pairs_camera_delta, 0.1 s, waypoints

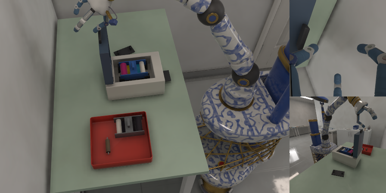R -226 -271 1110, -65 51 56, -75 -30 -60, 92, tips 0 -54 147, 46 27 146, -47 27 147. Base. Camera 1137, -2 -58 -82

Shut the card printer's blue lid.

position x=-30 y=+12 z=+8 rotation rx=-0.4 ry=-2.1 rz=+1.4 grip=+1 thumb thumb_x=+0 thumb_y=+0 thumb_z=+0 index index_x=+0 index_y=+0 index_z=+0 middle middle_x=+0 middle_y=+0 middle_z=+0 | base forward=+1 left=-1 turn_left=+0.0
